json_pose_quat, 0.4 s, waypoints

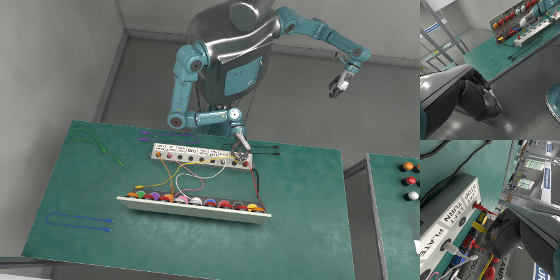R 437 -210 110, 43 -75 -50, 85 52 -6, 0, tips 18 39 107, 19 52 108, 7 46 63. L 376 396 189, -17 -20 -97, -77 64 0, 10, tips 17 -29 106, 17 -65 108, 6 -43 74. Base. Camera 731 -567 1293, -34 23 -91, 50 87 3
{"right": {"position": [0.437, -0.210, 0.110], "rotation": [0.425, 0.407, 0.763, -0.267], "gripper": 0.000, "thumb": [0.018, 0.039, 0.107], "index": [0.019, 0.052, 0.108], "middle": [0.007, 0.046, 0.063]}, "left": {"position": [0.376, 0.396, 0.189], "rotation": [0.118, 0.418, -0.899, 0.056], "gripper": 0.010, "thumb": [0.017, -0.029, 0.106], "index": [0.017, -0.065, 0.108], "middle": [0.006, -0.043, 0.074]}, "base": [0.000, 0.000, 0.000]}

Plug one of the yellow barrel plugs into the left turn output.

{"right": {"position": [0.437, -0.210, 0.104], "rotation": [0.420, 0.411, 0.765, -0.263], "gripper": 0.001, "thumb": [0.019, 0.052, 0.099], "index": [0.022, 0.040, 0.101], "middle": [0.007, 0.045, 0.062]}, "left": {"thumb": [0.017, -0.029, 0.107], "index": [0.017, -0.064, 0.108], "middle": [0.006, -0.044, 0.074]}, "base": [0.000, -0.001, 0.000]}
